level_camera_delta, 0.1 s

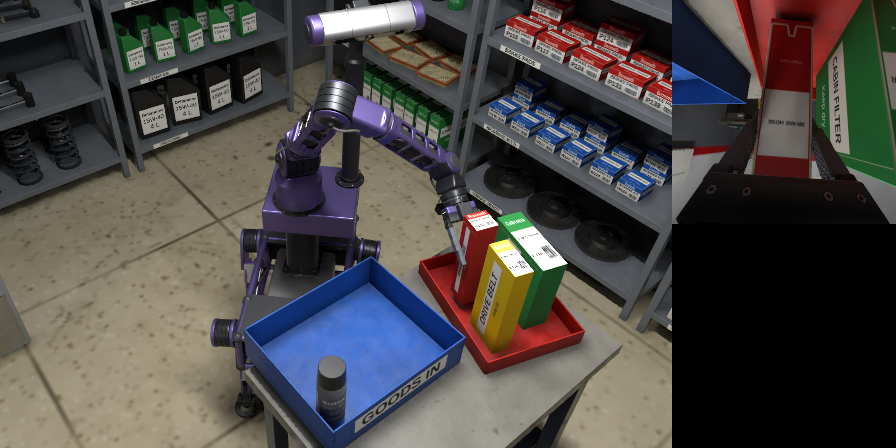R 372 1136 1133, 30 58 -76, 93 -1 36, 60. Camera 1306, 2 67 74, 100 -2 0

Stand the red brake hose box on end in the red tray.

R499519500500500500489
